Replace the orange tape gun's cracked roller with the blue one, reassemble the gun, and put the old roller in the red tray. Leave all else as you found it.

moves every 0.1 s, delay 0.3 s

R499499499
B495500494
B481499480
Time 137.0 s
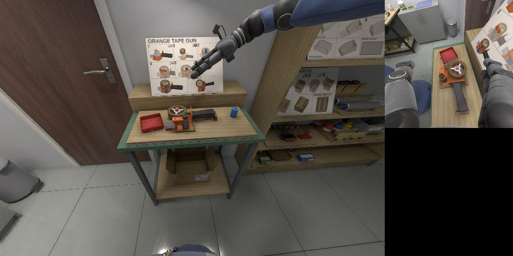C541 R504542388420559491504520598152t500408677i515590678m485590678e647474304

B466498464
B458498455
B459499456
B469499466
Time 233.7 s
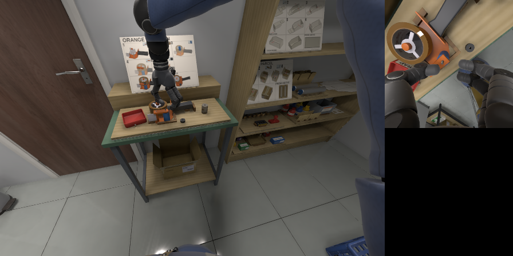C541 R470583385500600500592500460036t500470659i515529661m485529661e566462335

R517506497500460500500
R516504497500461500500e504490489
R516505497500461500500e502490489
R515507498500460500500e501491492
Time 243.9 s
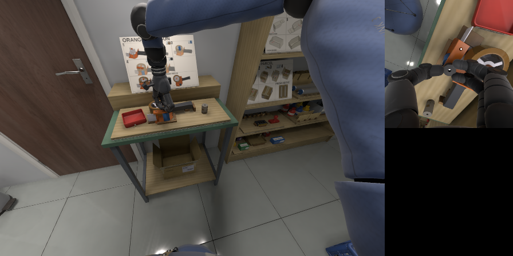C541 R466589387500600500443501582015t500479658i515517660m485517660e566482349

Rt500504499i500497499m500497499e498497498
R499498499500498500500t500501500i500499500m500499500e496491495
R499498499501492500500t500499500i500501500m500501500e494486491
R499499499501483500500t500497500i500502500m500503500
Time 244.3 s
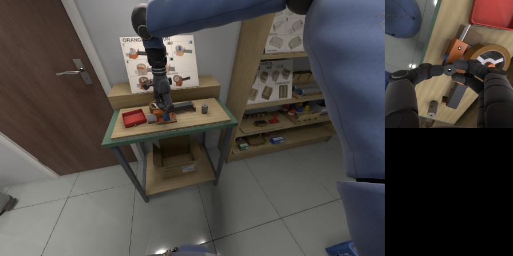C541 R466589387500600499443501582015t500479658i515517660m485517660e566481349

R499499499500468500500t500496499i500504499m500504499e494489493
R499499499500456500500t500493500i500508499m500509499
R499499499500453500500t500496500m500508500e492485490
R499499499500455500500i500505500m500505500e495492495
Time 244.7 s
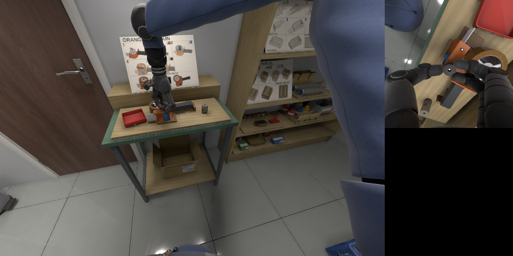C541 R465589387500600500424500564021t500476658i515519660m485519660e564475345

R499498499500457500500
R499499500500454500500
R499499499500450500500e492486489
R499499499500448500500
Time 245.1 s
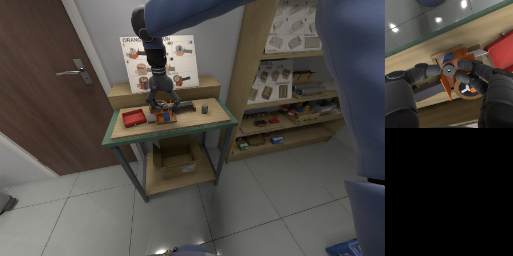C541 R466589387500600500400500502032t500472658i515526660m485526660e562470342

R499498499501448500500e491484487
R499499499500448500500
R499498499500448500500e489484486
R499498499500448501500
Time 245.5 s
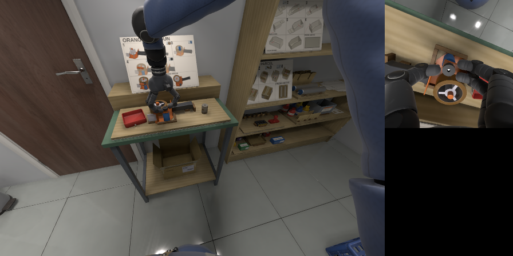C541 R466589388501600500426500433032t500472658i515526660m485526660e558463337

R499499499500448501500e488485485
R500499499500448500500
R499498499501447500500
R499498499501446500500e485487485
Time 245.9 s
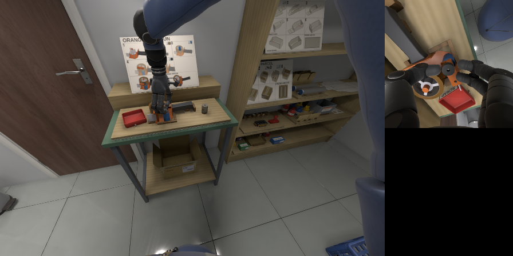C541 R465589387500600500494500400032t500472658i515526660m485526660e553456330

R500499500500445500500
R499499499500445500500e481488484
R499499499500446501500
R499498499500446501500e480489483
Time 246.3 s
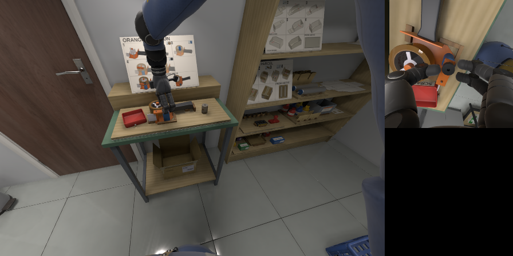C541 R466589388500600500568500426032t500472658i515526660m485526660e546450323

R499499499500445500500
R499498499500445500500
R499499499500446501500
R499499500500446501500
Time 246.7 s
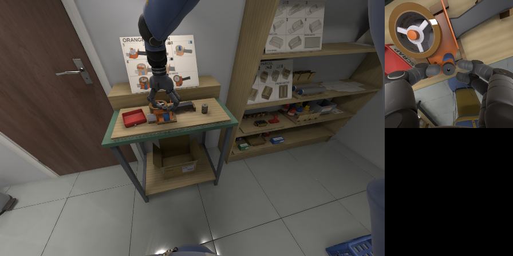C541 R466589388500600500600500499032t500472658i515526660m485526660e537444314

R500499499500448500500e475495485
R499498499500450500500e481497489
R499498499500454500500e495501499
R500499500500460500500e509504509
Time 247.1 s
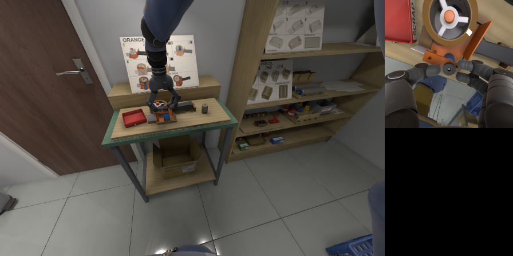C541 R466589388500600499571500571032t500472658i515526660m485526660e527441307

R500499500500470501500e514504512
R500499499500485500500
hold
R499499498500500500500
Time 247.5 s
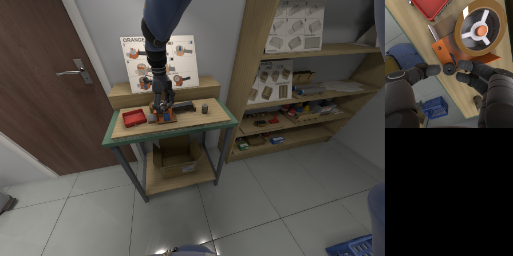C541 R466589388500600499520501598032t500472658i515526660m485526660e529441308

hold
hold
hold
Rt500503500i500498500m500498500e501503504
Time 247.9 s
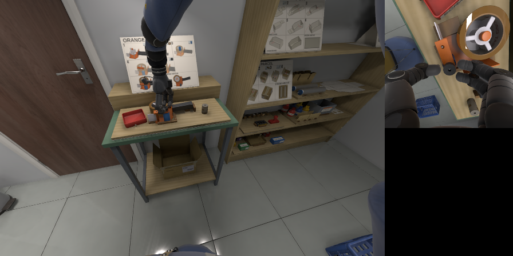C541 R466589388500600499516501599032t500472658i515526660m485526660e529441308

R499499500t500506500i500496500m500496500e504504506
Ri500496500e506504508
Ri500496500m500496500
Rt500498500i500496500m500496500
